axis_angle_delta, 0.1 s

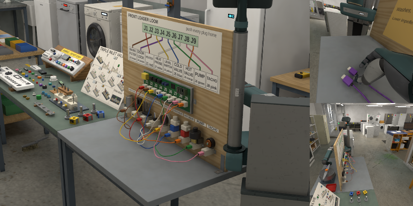R 516 254 23, 0 -48 -87, -100 0 0, 18, tips 15 23 124, 15 69 125, 6 43 75. Base. Camera -1808 81 995, 92 22 -33, 23 -97 -1

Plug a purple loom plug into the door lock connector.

position: -0.1 -0.7 -0.6; rotation: -0.02 0.01 -1.00 0.5; thumb: 0.0 0.0 0.0; index: 0.0 0.0 0.0; middle: 0.0 0.0 0.0
base: 0.0 0.0 0.0
